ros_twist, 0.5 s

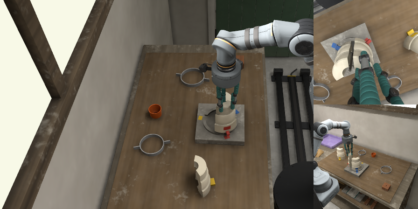R 485 85 214, -1 0 -100, -32 95 0, 36. Base. Camera 493 1037 1290, 18 -65 -74, -98 -13 -12

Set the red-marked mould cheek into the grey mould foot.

twist: {linear: {x: 0.006, y: -0.018, z: -0.020}, angular: {x: -0.01, y: 0.01, z: -0.01}}
gripper: {position: 0.001}
cmd_vel: {linear: {x: 0.000, y: 0.000}, angular: {z: 0.000}}
